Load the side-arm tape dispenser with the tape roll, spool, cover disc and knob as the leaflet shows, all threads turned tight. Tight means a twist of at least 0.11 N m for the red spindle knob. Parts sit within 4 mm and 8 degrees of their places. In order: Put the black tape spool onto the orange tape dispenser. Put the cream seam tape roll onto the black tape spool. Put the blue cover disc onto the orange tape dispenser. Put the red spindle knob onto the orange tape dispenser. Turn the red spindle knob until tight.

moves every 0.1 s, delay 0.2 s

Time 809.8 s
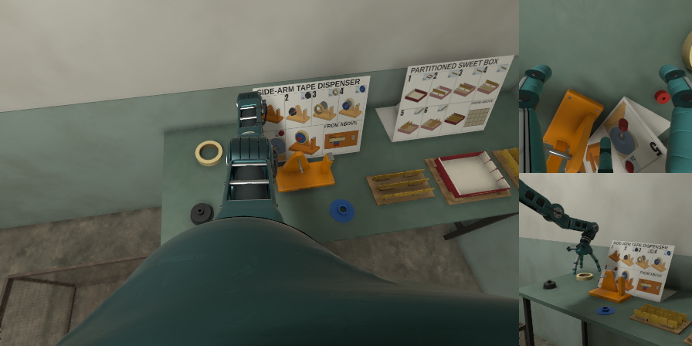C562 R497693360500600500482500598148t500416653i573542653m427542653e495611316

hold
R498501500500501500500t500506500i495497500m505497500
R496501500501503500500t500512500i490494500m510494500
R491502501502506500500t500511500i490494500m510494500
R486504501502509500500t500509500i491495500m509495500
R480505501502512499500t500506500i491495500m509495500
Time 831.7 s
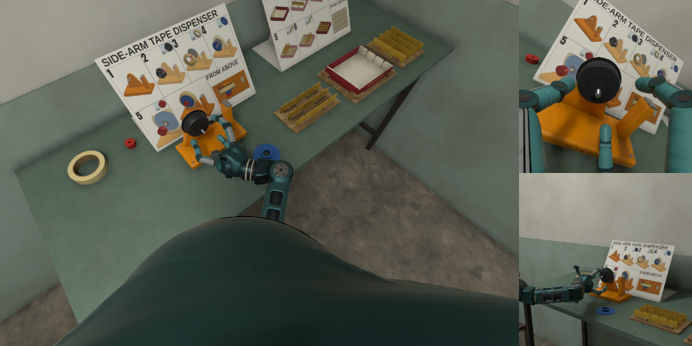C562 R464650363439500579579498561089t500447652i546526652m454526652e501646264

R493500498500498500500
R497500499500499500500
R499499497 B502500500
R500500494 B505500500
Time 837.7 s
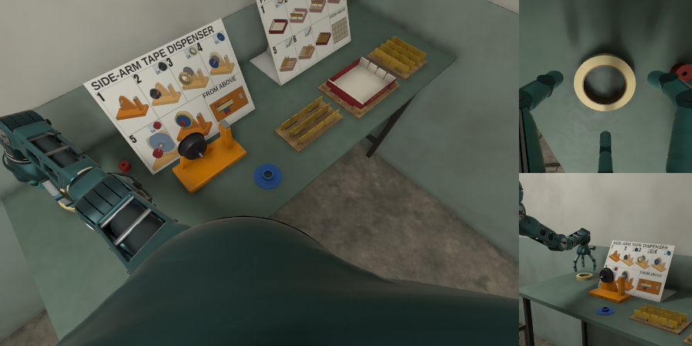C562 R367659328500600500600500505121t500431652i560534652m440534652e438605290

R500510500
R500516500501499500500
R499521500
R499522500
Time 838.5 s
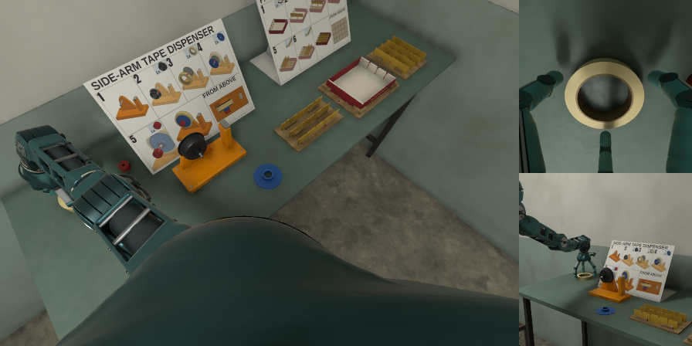C562 R367671328500600500600500506121t500431652i560534652m440534652e437604290

R500504500
hold
hold
Rt500505500i497499500m503498500
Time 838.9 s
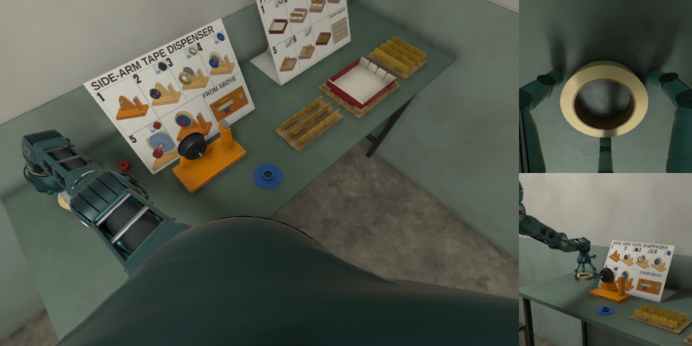C562 R367674328500600501600500506121t500431652i560534652m440534652e437603290

Rt500507500i496497500m505497500
hold
Rt500502500i495497500m505497500
Ri495497500m505497500
Rt500501500i495497500m505497500
Rt500503500i495497500m500500501
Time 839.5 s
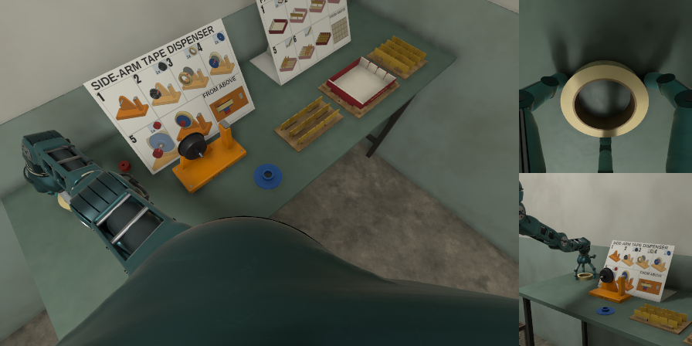C562 R367674328500600501600500506110t500437652i555532652m445532652e437603290

Rt500500501i498499500m502499500
Rt500510501i487492500m515491500
Rt500520499i474485497m528484496
Rt500527497i466480493m535480493
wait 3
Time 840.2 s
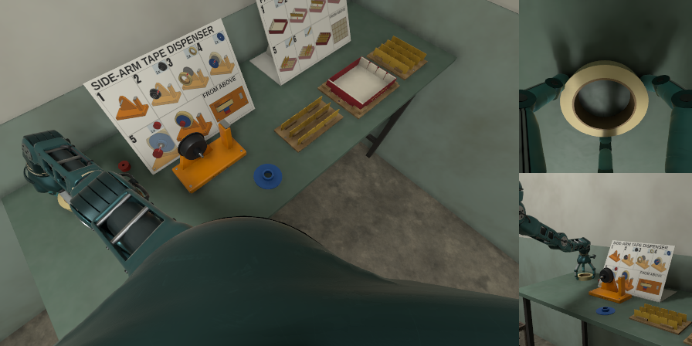C562 R367674328500600501600500506101t500440653i550529652m450529652e437603290

hold
R500496500
R500492500
R501487500500499501500
R502483500501499501500
R504479500503498502500
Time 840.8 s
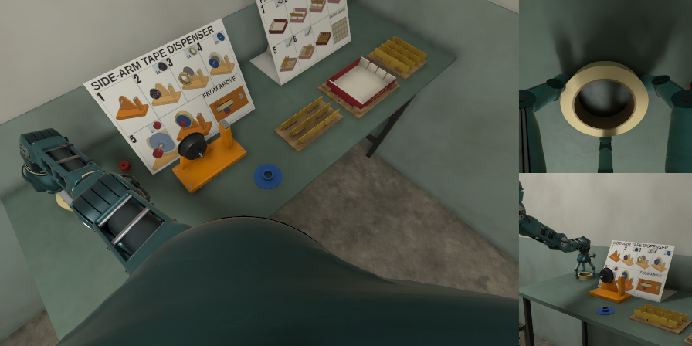C562 R367672328500600501600500506101t500440653i550529652m450529652e437604290

R507478500505497503500
R512480499506496504500
R516483499508495504500
R521486499509495504500
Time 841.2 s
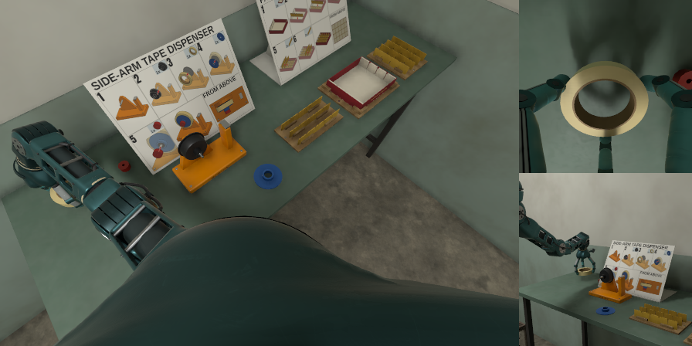C562 R369663328496600506599504510100t500440653i550529652m450529652e441611288

R526487499510495505500
R531488499511494506500
R536489499512494506500
R540491498514493507500
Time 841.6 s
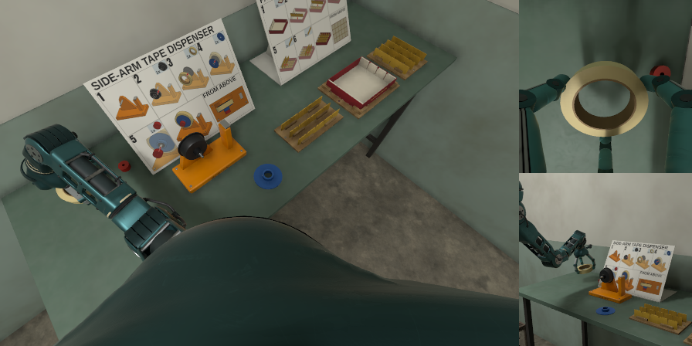C562 R379657328487597520598509519100t500440653i550529652m450529652e450624282

R544492498515493507500
R547493498515493507500
R549493499515493507500
R552494499516493507500
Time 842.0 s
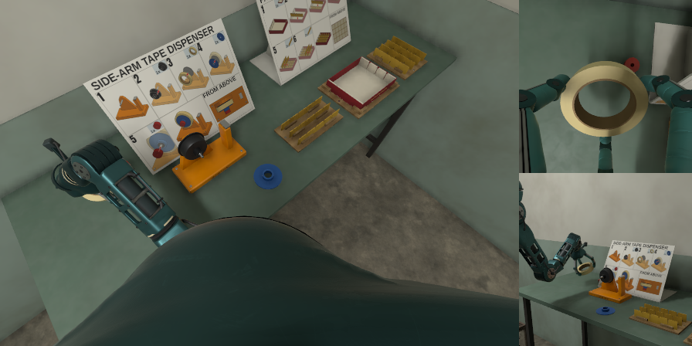C562 R396653327474589538594514531100t500440653i550529652m450529652e466637274

R553494499516493507500
R553494499517494506500
R554495500517495506500
R553496501517495506500
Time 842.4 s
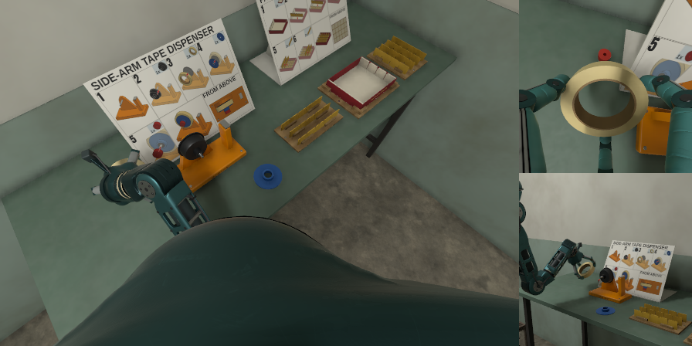C562 R418650327460575554588515544100t500440653i550529652m450529652e486646261

R551496503518496506500
R548497506518497506500
R545499509518497505500
R541502512517497505500
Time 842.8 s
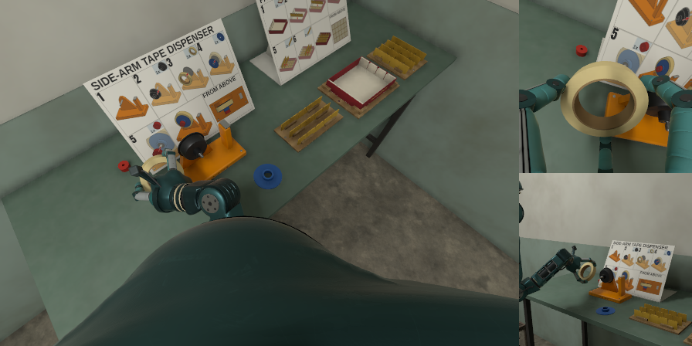C562 R440647327450555567584510554100t500440653i550529652m450529652e498648243

R537504514517497506500
R532506515517497508500
R527508515515497508500
R521508514513497507500
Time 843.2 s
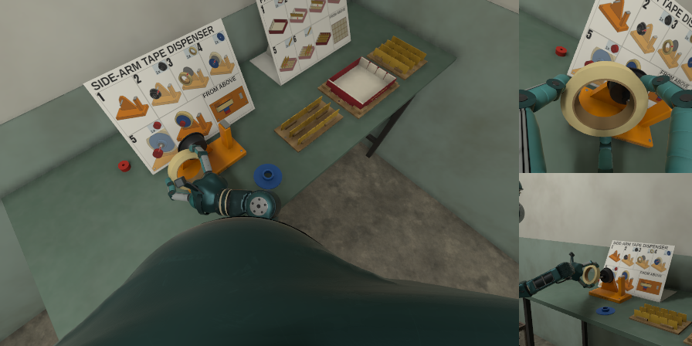C562 R457647332442531575580503560101t500440653i550529652m450529652e497647236

R516507512510497506500
R510506508506498504500
R506504505504500503500
hold
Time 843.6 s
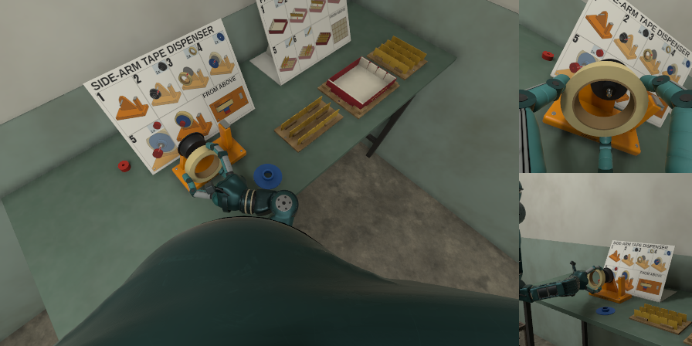C562 R465650337436511576576500564100t500440653i550529652m450529652e496648241

R501500501
hold
hold
R497500504
R493499508
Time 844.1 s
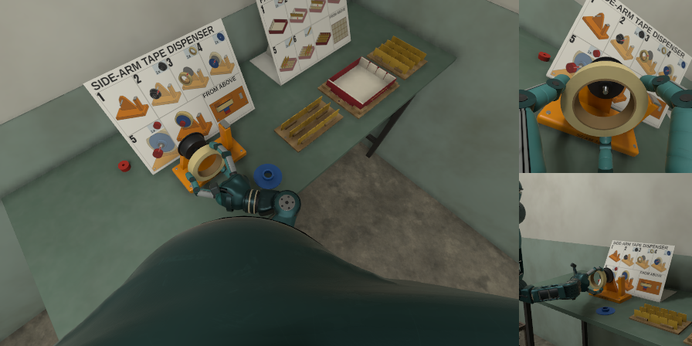C562 R466650338436508576577500564100t500440653i550529652m450529652e496648243

R489499513499499500500
R487499516
R488499515
R491500510
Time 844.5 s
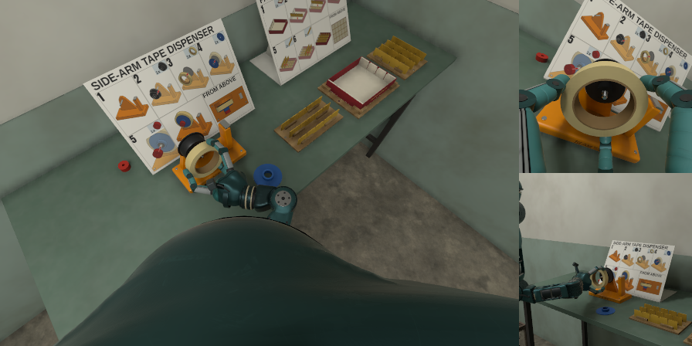C562 R463650341436509576576500565100t500440653i550529652m450529652e497648245

R494500506
R497500504
R497501504
R497502504501500501500
